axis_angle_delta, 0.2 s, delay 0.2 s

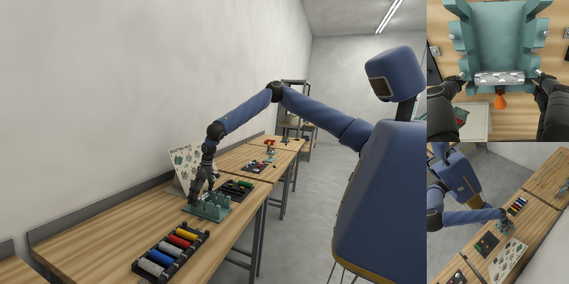R 785 86 930, 9 3 -100, -5 100 2, 134, tips 0 -76 178, 15 80 177, -15 82 179. Base. Camera 124 909 1455, 58 -79 -21, -80 -60 5

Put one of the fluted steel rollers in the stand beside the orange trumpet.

position: -0.1 0.0 -0.9; rotation: -0.41 0.15 0.90 0.3; gripper: 12.0; thumb: 0.0 1.8 0.2; index: 0.0 -2.6 0.3; middle: 0.0 0.4 -0.1
base: 0.0 0.0 0.0
